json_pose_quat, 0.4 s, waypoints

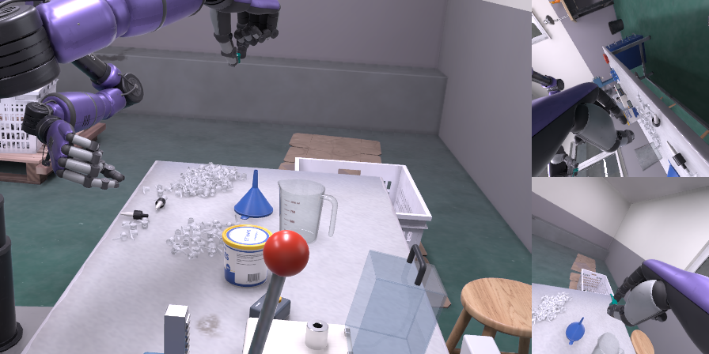R 746 -152 1218, 13 40 -91, 57 72 40, 0, tips 38 63 218, 37 102 222, 10 60 133, -16 57 117, -35 59 110. L 403 0 826, 95 -13 -28, 15 99 2, 0, tips 37 -57 218, 36 -106 219, 10 -60 133, -16 -58 117, -34 -59 110. Camera 662 -1716 1457, 10 94 -34, 99 -8 6
{"right": {"position": [0.746, -0.152, 1.218], "rotation": [0.004, -0.306, -0.927, -0.216], "gripper": 0.000, "thumb": [0.038, 0.063, 0.218], "index": [0.037, 0.102, 0.222], "middle": [0.010, 0.060, 0.133], "ring": [-0.016, 0.057, 0.117], "little": [-0.035, 0.059, 0.110]}, "left": {"position": [0.403, 0.000, 0.826], "rotation": [0.598, 0.065, 0.798, -0.035], "gripper": 0.000, "thumb": [0.037, -0.057, 0.218], "index": [0.036, -0.106, 0.219], "middle": [0.010, -0.060, 0.133], "ring": [-0.016, -0.058, 0.117], "little": [-0.034, -0.059, 0.110]}}

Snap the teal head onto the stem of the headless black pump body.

{"right": {"thumb": [0.039, 0.074, 0.215], "index": [0.036, 0.092, 0.218], "ring": [-0.016, 0.057, 0.118], "little": [-0.032, 0.059, 0.109]}, "left": {"position": [0.419, 0.000, 0.747], "rotation": [0.585, 0.063, 0.807, -0.047], "index": [0.036, -0.107, 0.220], "ring": [-0.016, -0.057, 0.118], "little": [-0.032, -0.059, 0.109]}}
